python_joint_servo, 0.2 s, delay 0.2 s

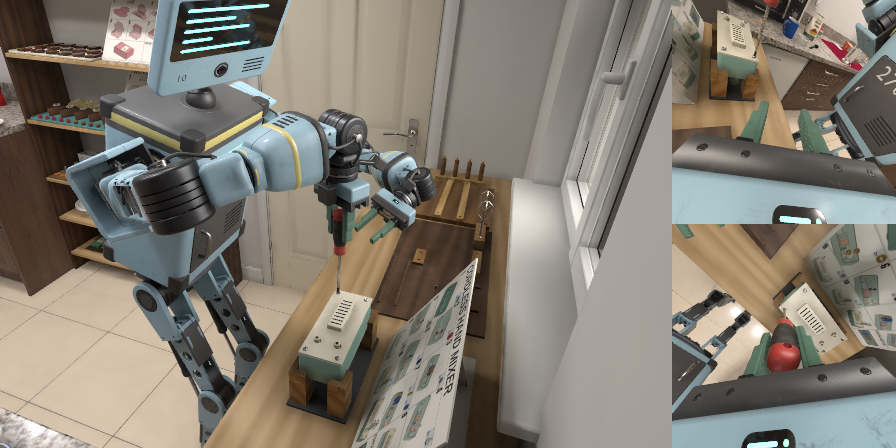R joints 129 36 -96 96 110 -95 1, 470 -168 292, 1 1 -100, 86 -50 0, 33. L joints 84 26 -67 73 -44 81 -65, 476 24 183, -46 -81 -36, -88 40 24, 42. Torso joints 484. Base. Camera 714 -910 760, -28 82 -50, 94 33 2
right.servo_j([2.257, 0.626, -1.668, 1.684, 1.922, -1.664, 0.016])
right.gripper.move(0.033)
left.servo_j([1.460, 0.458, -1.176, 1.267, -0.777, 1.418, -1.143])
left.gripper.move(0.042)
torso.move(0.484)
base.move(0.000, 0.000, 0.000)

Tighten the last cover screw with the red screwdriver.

right.servo_j([2.327, 0.619, -1.768, 1.687, 1.958, -1.596, 0.933])
right.gripper.move(0.000)
left.servo_j([1.460, 0.457, -1.176, 1.264, -0.776, 1.419, -1.144])
